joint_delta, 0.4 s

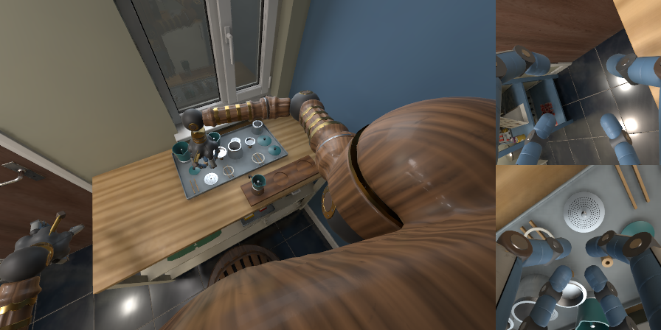R joints 37 73 -98 107 72 -88 61, 613 -85 153, -1 0 -100, 98 19 -1, 30, tips 0 -25 179, 25 0 179, 0 25 179, -25 0 178. L joints -68 -49 71 127 11 -73 120, 560 578 154, 59 40 -71, 28 -92 -29, 90, tips 0 55 179, 54 0 179, 0 -55 179, -54 0 179. Torso joints 466. Base. Head -29 57. Camera 97 -32 858, 48 -27 -84, -48 -88 0

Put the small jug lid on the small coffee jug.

R419514505390520536302501t500501500i499500500m500500500r500500500 L501500499500500501500501i500500500m500500500r500500500 B500500500
